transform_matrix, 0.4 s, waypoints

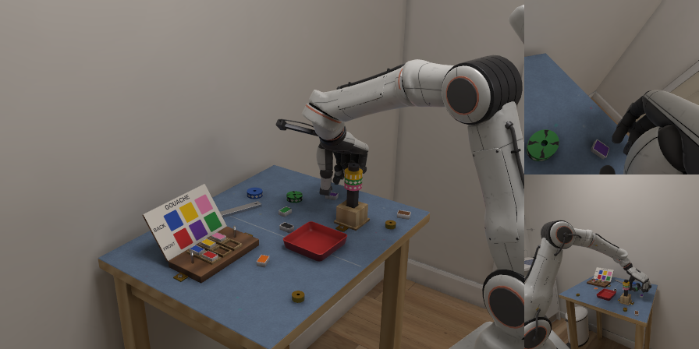R 668 -135 37, 0 1 -100, 43 -90 -1, 22, tips 24 36 154, 24 97 157, 9 62 105, -14 58 94, -30 56 85. Camera -340 874 739, 72 -56 -42, -62 -78 -3
matrix: 0.905 0.426 0.005 0.668 0.426 -0.905 0.014 -0.135 0.010 -0.011 -1.000 0.037; gripper: 0.022; thumb: 0.024 0.036 0.154; index: 0.024 0.097 0.157; middle: 0.009 0.062 0.105; ring: -0.014 0.058 0.094; little: -0.030 0.056 0.085

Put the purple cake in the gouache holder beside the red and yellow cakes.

matrix: 0.905 0.425 0.002 0.666 0.425 -0.905 0.007 -0.144 0.005 -0.006 -1.000 0.033; gripper: 0.023; thumb: 0.023 0.036 0.154; index: 0.024 0.097 0.156; ring: -0.014 0.058 0.093
